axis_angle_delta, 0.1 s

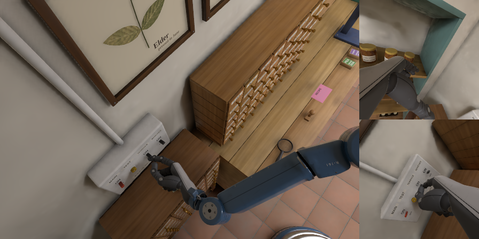R 985 281 457, 70 69 -18, 62 -71 -35, 0, tips 47 111 134, 28 160 170, 8 57 91, -14 53 83, -32 53 77. L 595 449 737, 79 9 -60, 12 -99 0, 136, tips 21 15 175, 30 -148 177, 6 -149 178, -18 -150 173, -40 -147 146. Camera 711 251 1255, 39 -26 -89, -73 -67 -13

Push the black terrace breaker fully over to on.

right position: 0.3 -0.2 2.1; rotation: -0.57 -0.82 0.08 4.6; thumb: 0.0 0.1 0.0; index: 2.2 -0.7 0.3; middle: 0.0 0.0 0.0; ring: 0.0 0.0 0.0; little: 0.0 0.0 0.0
left position: -0.3 -0.1 0.1; rotation: 0.32 -0.81 0.49 0.1
